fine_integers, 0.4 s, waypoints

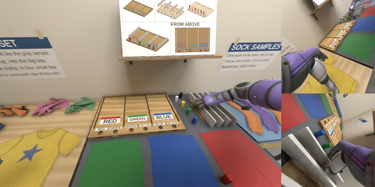R 390 -618 54, 46 -20 -86, 39 92 0, 17, tips 15 31 124, 21 63 126, 4 63 125, -12 64 122. L 400 300 202, 0 0 -100, -64 77 0, 96, tips 15 12 123, 21 -106 124, 4 -106 125, -13 -107 122. Base. Head -28 36. Camera 174 -41 494, 71 -38 -59, -47 -88 0
39018,-61826,5425,5224,25687,-1432,1741,1514,3067,12419,2095,6311,12552,410,6306,12531,-1241,6380,12171,39992,30019,20247,-10702,29521,-29,9600,1503,1200,12308,2108,-10567,12423,398,-10620,12530,-1253,-10691,12154,0,0,0,-4875,6297

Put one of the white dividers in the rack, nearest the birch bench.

38975,-61912,4964,5227,25693,-1437,1727,1549,3085,12460,2093,6331,12557,409,6303,12561,-1243,6373,12173,39978,30005,20226,-10702,29522,-28,9600,1502,1196,12309,2111,-10564,12424,396,-10617,12530,-1255,-10692,12153,-18,-4,0,-4868,6288
